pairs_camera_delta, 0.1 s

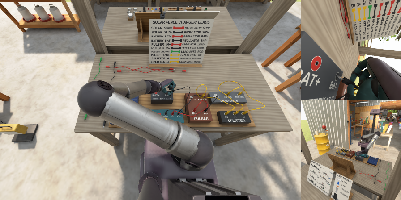R 152 -53 816, 73 53 42, 37 -83 41, 0, tips 17 36 105, 19 57 108, 7 45 62, -10 43 56, -22 41 51. Base. Head 0 62. Camera 1642, 0 -47 -88

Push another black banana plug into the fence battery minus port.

position x=-3 y=+1 z=+1 rotation rx=-0.1 ry=-0.1 rz=-0.2 thumb thumb_x=+3 thumb_y=+21 thumb_z=-13 index index_x=+5 index_y=-23 index_z=-19 middle middle_x=+0 middle_y=+0 middle_z=+0 ring ring_x=+0 ring_y=+0 ring_z=+0 little little_x=+1 little_y=-1 little_z=+1 | base forward=+0 left=+0 turn_left=+0.0
